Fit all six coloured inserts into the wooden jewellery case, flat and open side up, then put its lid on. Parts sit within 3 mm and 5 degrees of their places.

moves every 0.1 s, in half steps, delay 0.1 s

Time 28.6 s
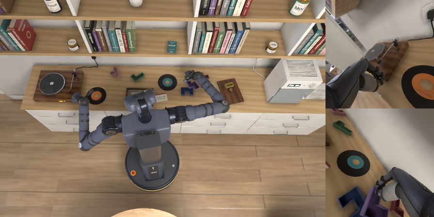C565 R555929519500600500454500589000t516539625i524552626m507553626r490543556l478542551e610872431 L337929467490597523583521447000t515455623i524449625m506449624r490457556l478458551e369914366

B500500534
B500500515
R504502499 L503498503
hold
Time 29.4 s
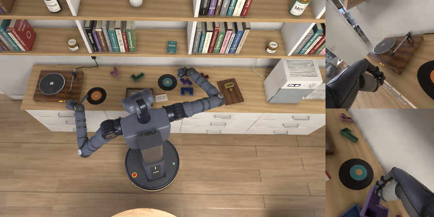C565 R546929523500600500449500586000t516539625i524552626m507553626r490543556l478542551e606872438 L331929458489597522586521453000t515455623i524449625m506449624r490457556l478458551e370914359

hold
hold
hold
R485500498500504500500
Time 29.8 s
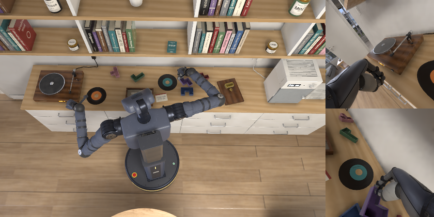C565 R547929523500600500449500586000t516539625i524552626m507553626r490543556l478542551e606872438 L331929458489597522586521453000t515455623i524449625m506449624r490457556l478458551e370914359

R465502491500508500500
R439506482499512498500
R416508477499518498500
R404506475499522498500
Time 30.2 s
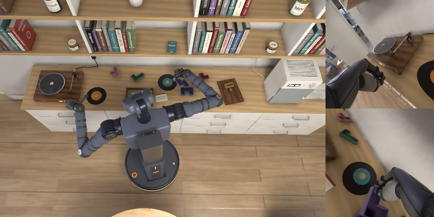C565 R534931519500600499457501590000t516539625i524552626m507553626r490543556l478542551e602881441 L331929458489597522586521453000t515455623i524449625m506449624r490457556l478458551e370914359

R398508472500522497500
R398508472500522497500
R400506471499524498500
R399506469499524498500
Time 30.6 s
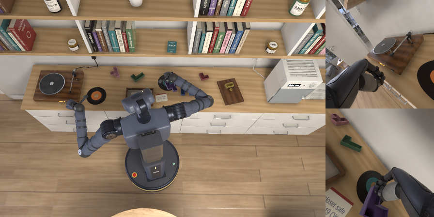C565 R512932513501600499474502596000t516539625i524552626m507553626r490543556l478542551e587899450 L331929458489597522586521453000t515455623i524449625m506449624r490457556l478458551e370914359

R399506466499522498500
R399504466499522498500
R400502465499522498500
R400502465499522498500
